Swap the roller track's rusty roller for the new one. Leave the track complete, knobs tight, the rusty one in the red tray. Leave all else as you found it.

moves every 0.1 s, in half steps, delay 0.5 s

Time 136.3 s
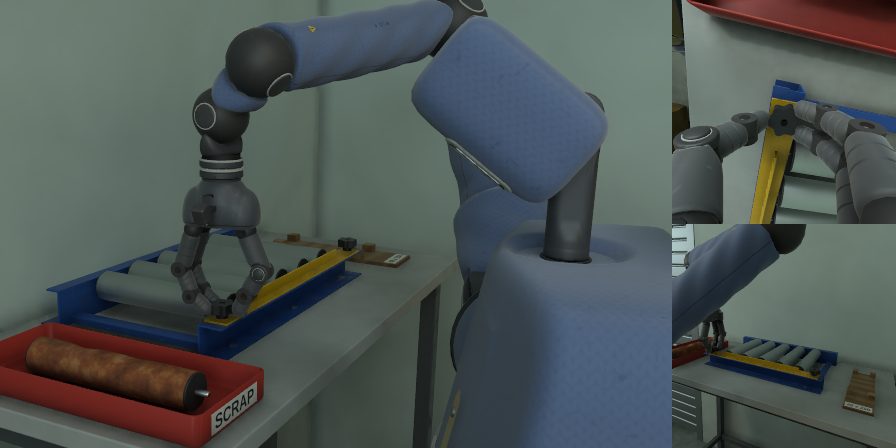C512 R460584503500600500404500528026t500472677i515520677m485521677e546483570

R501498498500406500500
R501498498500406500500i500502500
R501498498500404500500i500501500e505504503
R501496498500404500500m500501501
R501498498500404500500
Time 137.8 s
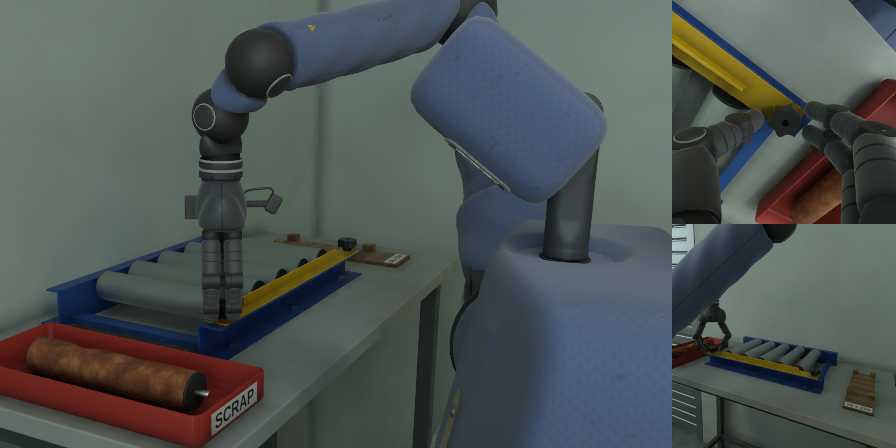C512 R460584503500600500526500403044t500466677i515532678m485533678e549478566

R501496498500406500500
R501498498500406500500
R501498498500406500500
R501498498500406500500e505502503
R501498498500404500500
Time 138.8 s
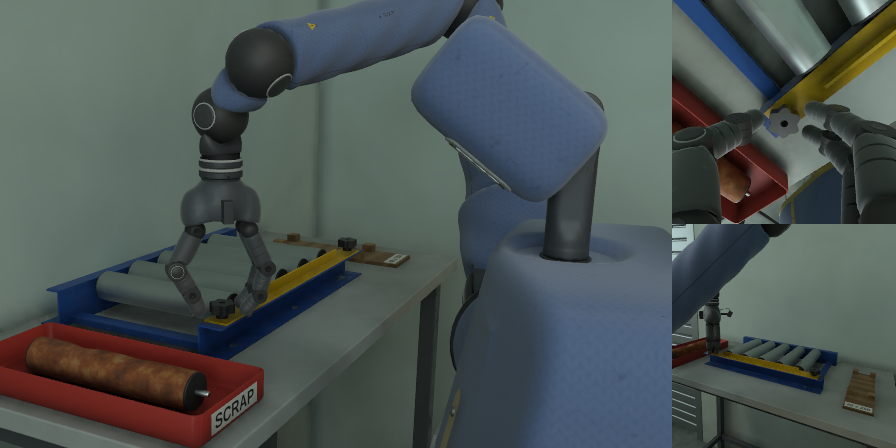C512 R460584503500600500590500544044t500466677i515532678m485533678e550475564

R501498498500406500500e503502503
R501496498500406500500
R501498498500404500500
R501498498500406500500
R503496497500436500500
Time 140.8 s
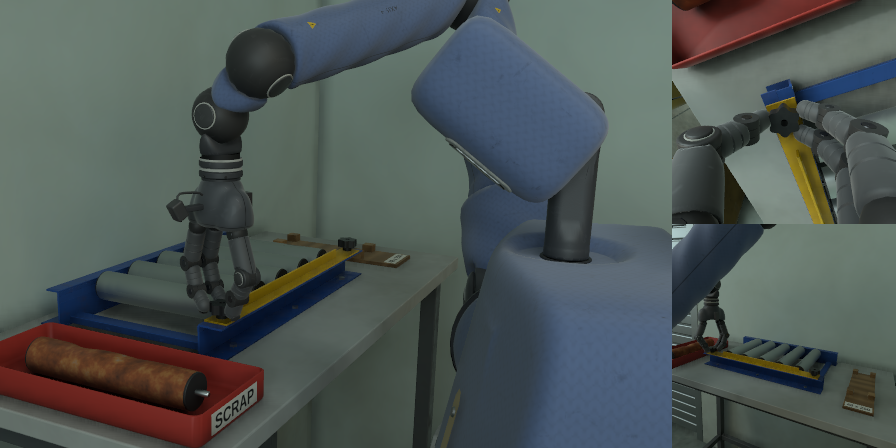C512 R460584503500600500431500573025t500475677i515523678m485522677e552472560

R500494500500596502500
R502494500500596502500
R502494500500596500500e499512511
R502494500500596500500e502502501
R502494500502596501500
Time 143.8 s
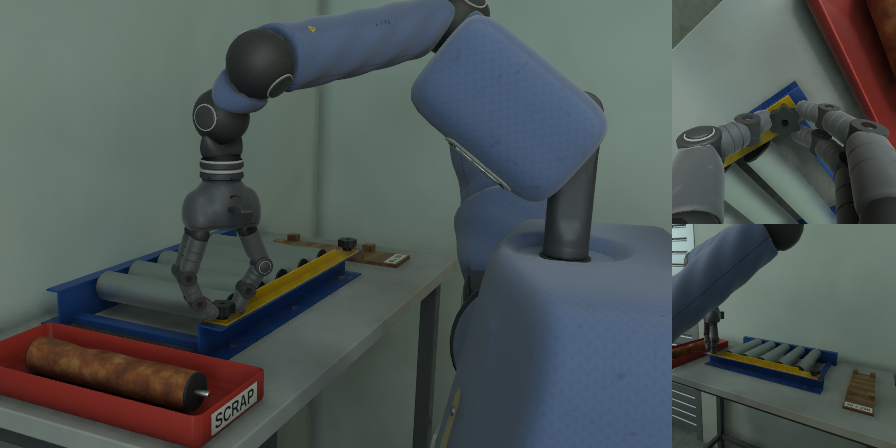C512 R460585503500600500408500462022t500476676i515522677m485520677e546481569

hold
R500494498500496500500t500518494i500487496m500489497
Rt500505498i500496499m500497499
R499494496500496500500t500499500i500501500m500501500
R499496496500494500500t500498500i500502500m500502500
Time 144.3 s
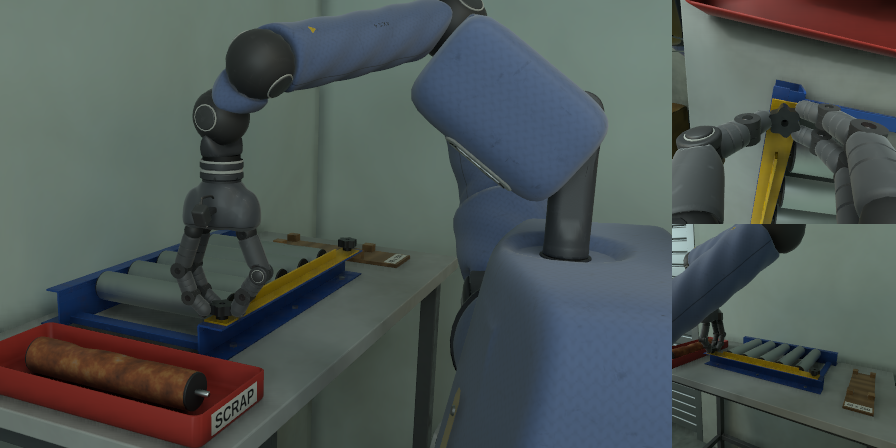C512 R460585503500600500404500529022t500476676i515522677m485520677e546482570

R500496498500492500500t500498500i500503500m500503500
R501496498500482500500t500497500i500505500m500506500
R501498498500454500500t500493499i500507500m500511500
R501498498500424500500t500494500
R501498498500408500500i500504501m500505501e503504503
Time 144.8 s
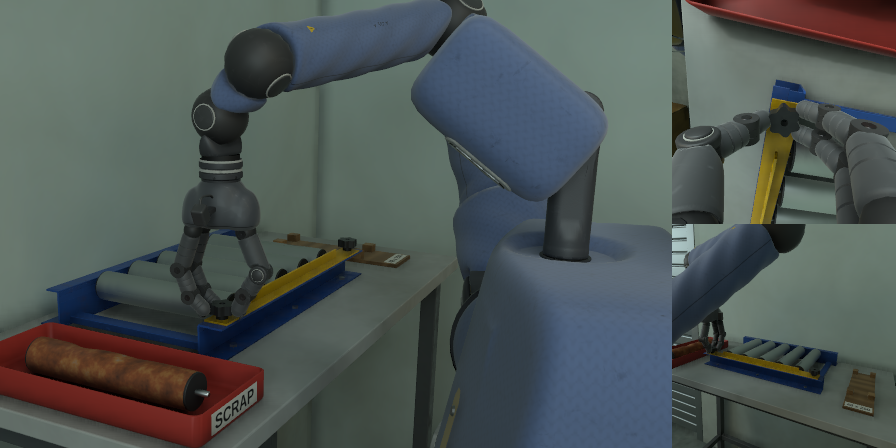C512 R460585503501600500404501528025t500474676i515523677m485520677e546482570

R501496498500406500500m500502501
R501498498500406500500
R501496498500406500500i500501500e505502503
R501496498500406500500
R501498498500406500500
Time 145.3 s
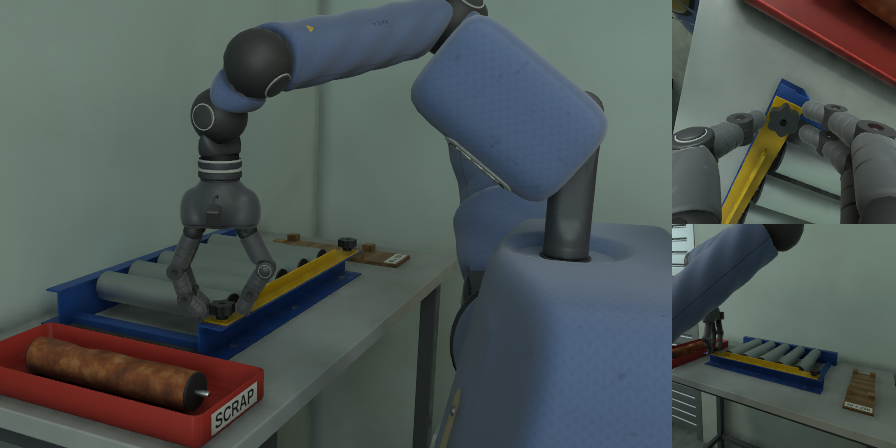C512 R460584503501600500400501494041t500467676i515530677m485531677e546481569

R501498498500404500500e504502501
R501498498500406500500
R501498498500406500500
R501496498500406500500e503502503
R501496498500406500500
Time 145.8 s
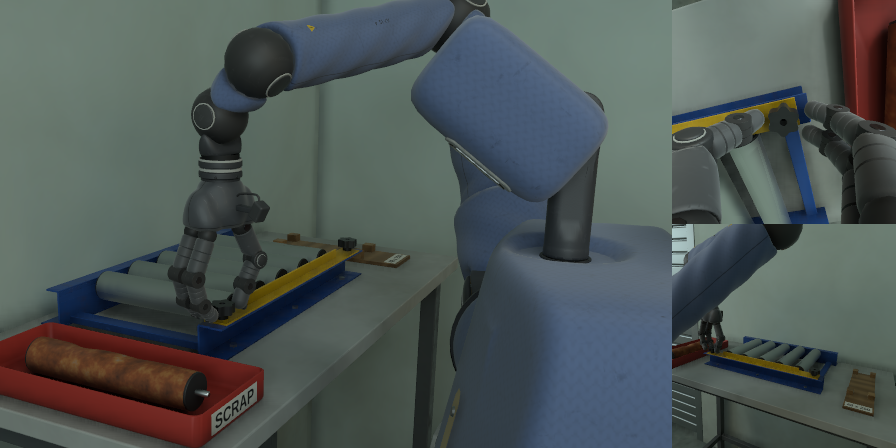C512 R460584503500600500434500425044t500466676i515532678m485533678e547481568

R501498498500406500500
R501498498500406500500
R501496498500406500500e505504503
R501496498500406500500
R501498498500406500500
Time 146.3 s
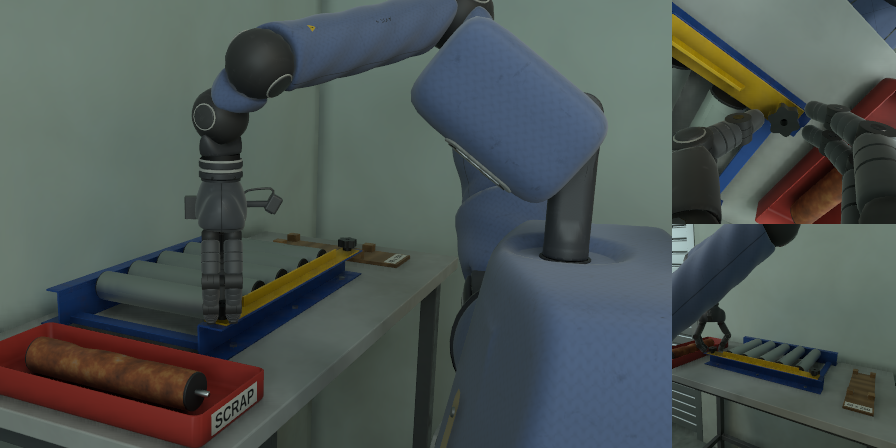C512 R460584503500600500525500403044t500466676i515533678m485533678e548480567

R501498498500404500500e505502505
R501496498500406500500
R501498498500406500500
R501498498500406500500e505502503
R503498497500404500500
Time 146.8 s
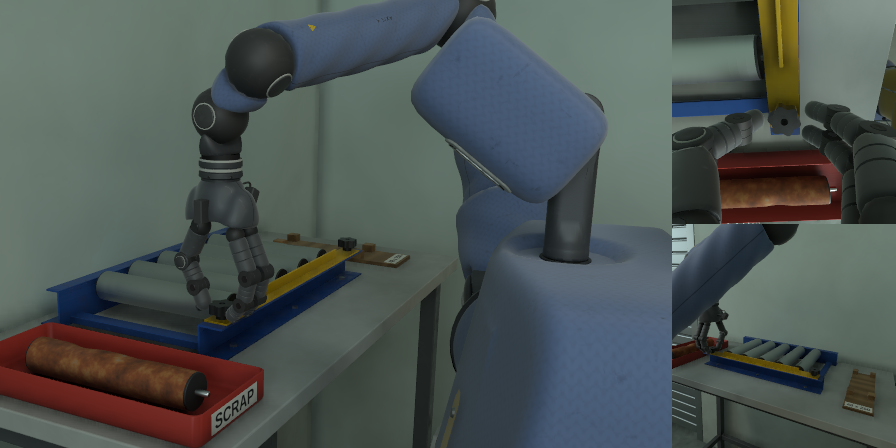C512 R460584503500600500590500457044t500466676i515533678m485533678e549479566

R501498498500406500500
R501496498500406500500e503500503
R501496498500406500500
R501498498500430500500
R501498498500468500500
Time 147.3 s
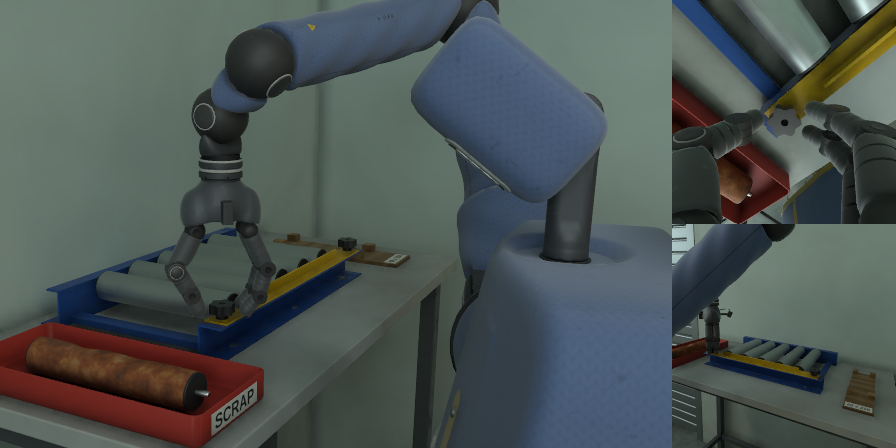C512 R460584503500600500594500534044t500466676i515533678m485533678e549477565

hold
hold
R501498498500500500500t500505500i500495500m500495500
R501498498500498500500t500512500i500488500m500488500
Rt500512500i500488500m500488500
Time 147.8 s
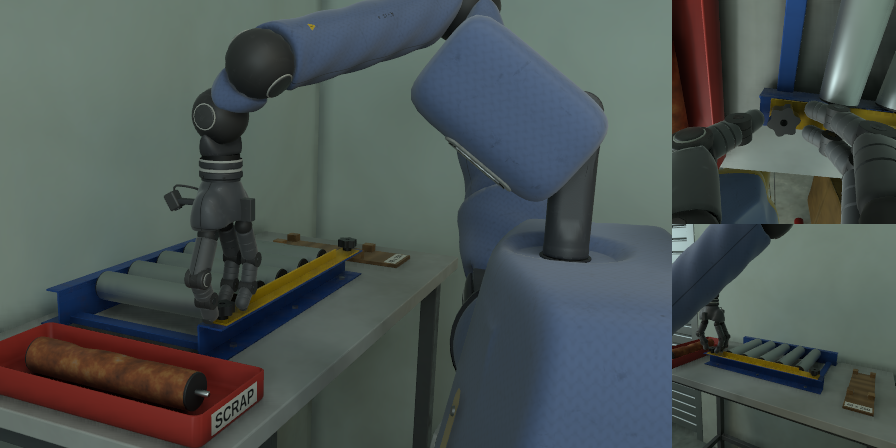C512 R460584503500600500531500595044t500466676i515533678m485533678e550476564

R501496498500502500500t500501499i500499499m500498499
R501498498500508500500t500508497i500497498m500497498
R502498500500516500500t500517492i500491495m500490495
R502498500500546502500t500524490i500485494m500484494
R502496500500580502500e501514512
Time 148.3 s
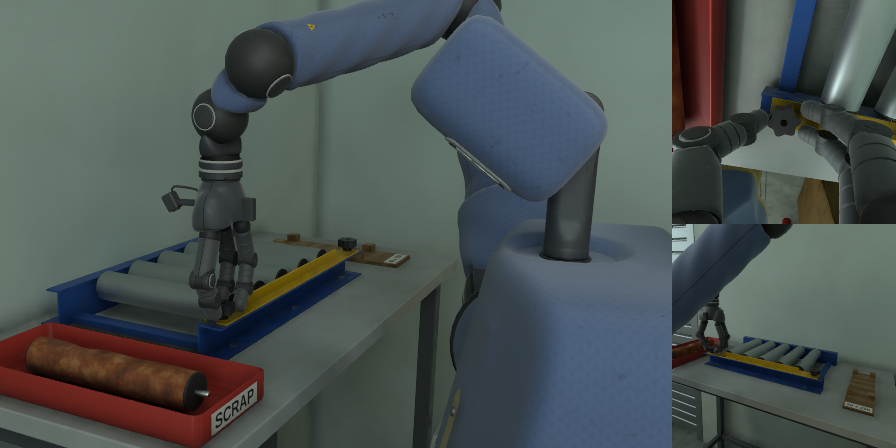C512 R460584503500600500527500596030t500472677i515525678m485525678e550476564

R502496500500596500500t500524491i500486496m500483495
R502496500500600500500
R502496500502600500500e496508509
R501496498502600500500t500524490m500483494
R501496498500600500500
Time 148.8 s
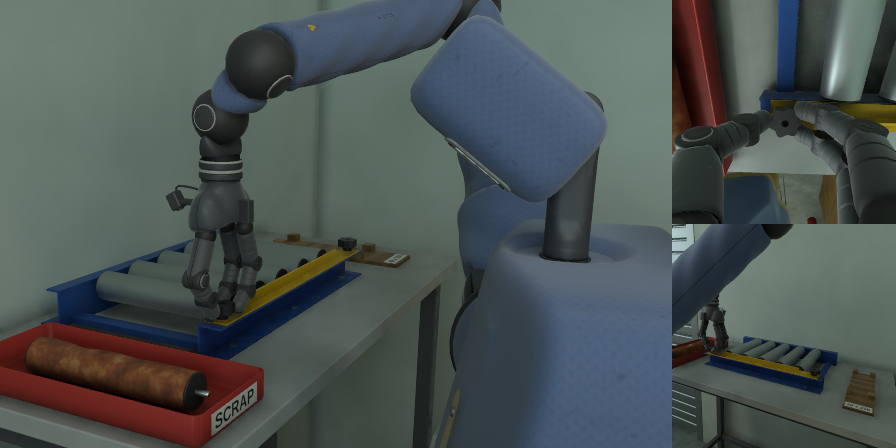C512 R460585503500600500550501587023t500475675i515520676m485521676e550476564

R503496497500600500500e501512510
R503496497500598500500
R503496497502598500500
R503496495502598501500e496510509
R503496495500596502500
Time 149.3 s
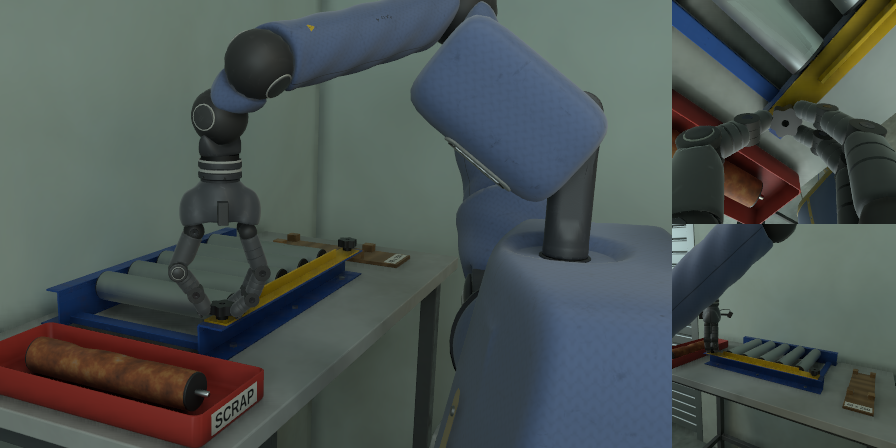C512 R459585503500600500599500513022t500476676i515520676m485521677e549478566

R501496496500598500500
R501496496500598500500
R501496496500596500500e496510509
R501496496500598502500
R501496496502598500500e494510510
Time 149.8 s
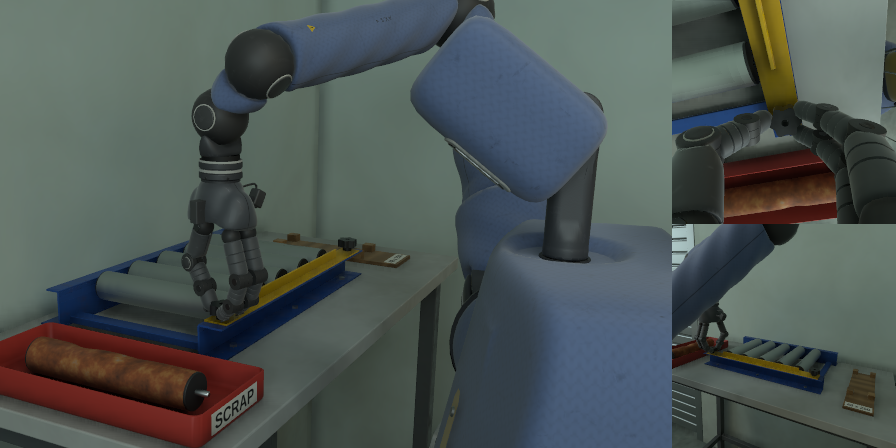C512 R460585503500600500571500430022t500476676i515519676m485521677e548479567

R499496494502598500500
R499496496500598500500
R499496496500598502500e499512511
R499496496500598502500
R499496496500600500500
